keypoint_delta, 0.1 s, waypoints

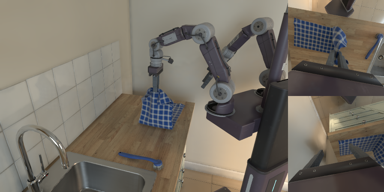R 418 556 1379, -44 88 16, -32 1 -95, 100. L 63 484 1121, 0 100 0, -39 0 -92, 14. Camera 744, -1 43 90, 100 1 0

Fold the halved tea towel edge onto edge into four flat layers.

R499500501500501498500501498 L509490529504500508499500496
